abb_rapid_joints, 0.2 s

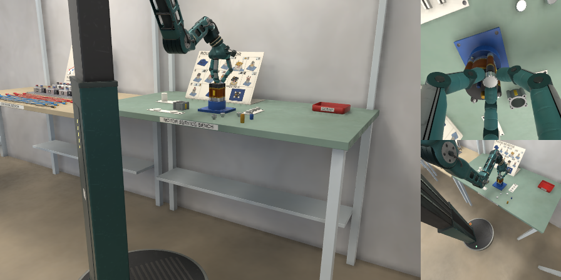R joints -41 26 86 -32 -88 -129, 476 267 1001, -1 1 -100, -96 27 1, 20, tips 0 -19 151, 15 9 151, -16 9 151. Torso joints 826. Base. Camera -300 -1184 1166, 43 86 -26, 89 -45 0
MoveAbsJ [-40.7,25.6,86.2,-31.9,-87.5,-128.9], vmax, fine, tool0;
g_MoveTo 19.9;
Set_thumb [0.0,-18.6,151.0];
Set_index [15.3,8.8,151.2];
Set_middle [-16.1,9.3,150.8];
Set_torso [826.4];
Set_base [0.0,0.0,0.0];

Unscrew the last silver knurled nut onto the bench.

MoveAbsJ [-42.4,32.7,74.0,-41.1,-103.1,-100.8], vmax, fine, tool0;
g_MoveTo 18.7;
Set_thumb [0.0,-17.3,150.6];
Set_index [15.0,8.1,151.0];
Set_middle [-15.2,8.2,150.4];
